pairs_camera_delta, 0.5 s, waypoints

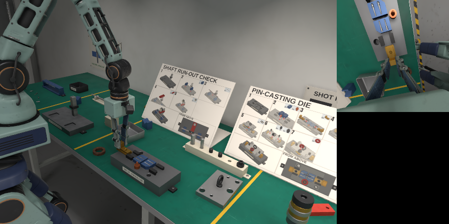R -181 113 993, -5 91 42, -66 29 -70, 19. Base. Camera 601, 5 -91 -42

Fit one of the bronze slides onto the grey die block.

position x=+8 y=+3 z=-6 rotation rx=-0.1 ry=+0.1 rz=-0.1 grip=-11 | base forward=+0 left=+0 turn_left=+0.0
